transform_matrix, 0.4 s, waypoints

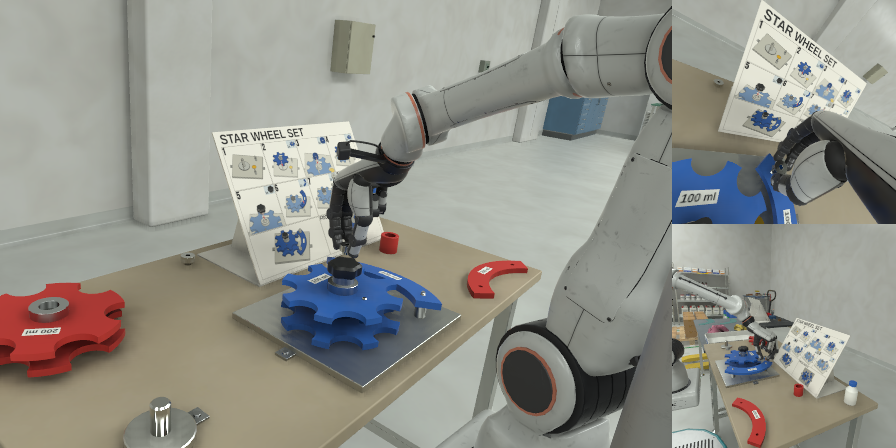R 512 -112 95, 1 1 -100, 94 -35 1, 16, tips 21 47 176, 34 86 178, 8 82 177, -14 61 79, -31 60 72. Base. Camera -102 565 447, 66 -68 -33, -69 -71 10
matrix: 0.352 0.936 0.013 0.512 0.936 -0.352 0.005 -0.112 0.010 0.010 -1.000 0.095; gripper: 0.016; thumb: 0.021 0.047 0.176; index: 0.034 0.086 0.178; middle: 0.008 0.082 0.177; ring: -0.014 0.061 0.079; little: -0.031 0.060 0.072
base: 0.000 0.000 0.000

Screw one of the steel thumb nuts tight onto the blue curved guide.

matrix: 0.355 0.935 0.011 0.510 0.935 -0.355 0.000 -0.113 0.004 0.010 -1.000 0.093; gripper: 0.001; thumb: 0.024 0.074 0.167; index: 0.032 0.072 0.173; middle: 0.008 0.070 0.172
